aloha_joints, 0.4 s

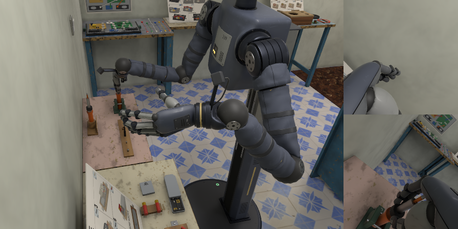R joints 15 12 -6 97 -30 -106 78, 498 -376 137, 2 -9 -100, 9 -99 9, 20, tips 16 30 125, 23 64 125, 7 65 125, -10 43 56, -22 42 51. L joints -8 36 40 134 74 -58 82, 459 333 494, 55 -83 -5, -82 -55 16, 96, tips 15 12 123, 21 -106 124, 4 -106 125, -13 -107 122, -28 -104 102. Torso joints 841. Base. Camera 531 914 873, -20 -79 -58, -97 22 3
[-0.141, 0.625, 0.706, 2.335, 1.290, -1.021, 1.430, 1.00, 0.015, 0.012, 0.123, 0.021, -0.106, 0.124, 0.004, -0.106, 0.125, -0.013, -0.107, 0.122, -0.028, -0.104, 0.102, 0.260, 0.211, -0.105, 1.687, -0.522, -1.843, 1.370, 0.20, 0.016, 0.030, 0.125, 0.023, 0.064, 0.125, 0.007, 0.065, 0.125, -0.010, 0.043, 0.056, -0.022, 0.042, 0.051, 0.841, 0.000, 0.000, 0.000]

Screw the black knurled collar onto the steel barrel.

[-0.141, 0.626, 0.706, 2.334, 1.290, -1.021, 1.429, 1.00, 0.015, 0.012, 0.123, 0.021, -0.106, 0.124, 0.004, -0.106, 0.125, -0.013, -0.107, 0.122, -0.028, -0.104, 0.102, 0.261, 0.211, -0.107, 1.686, -0.522, -1.845, 1.369, 0.30, 0.016, 0.024, 0.125, 0.024, 0.068, 0.125, 0.007, 0.068, 0.125, -0.010, 0.043, 0.056, -0.021, 0.042, 0.051, 0.841, 0.000, 0.000, 0.000]
